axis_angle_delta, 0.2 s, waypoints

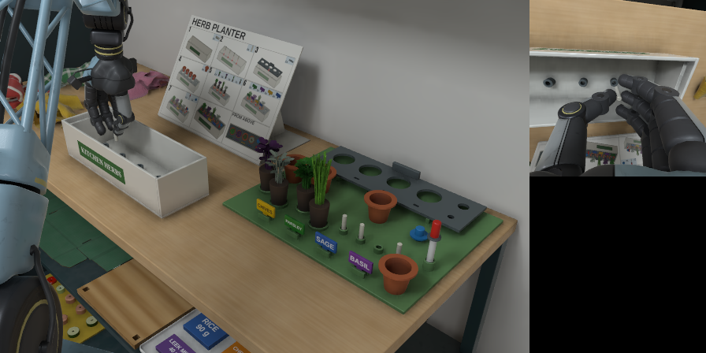R 805 323 109, 6 12 -99, 45 88 14, 5, tips 0 -14 176, 30 9 177, 0 15 178, -30 8 177. Base. Camera -190 -374 662, 81 27 -51, 31 -95 0

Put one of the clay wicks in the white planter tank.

position: 0.4 -0.3 -2.2; rotation: 0.37 -0.93 -0.08 0.1; gripper: 0.0; thumb: 0.0 0.3 -0.1; index: 0.0 0.0 0.0; middle: 0.0 -0.5 -0.2; ring: 0.0 0.0 0.0
base: 0.0 0.0 0.0
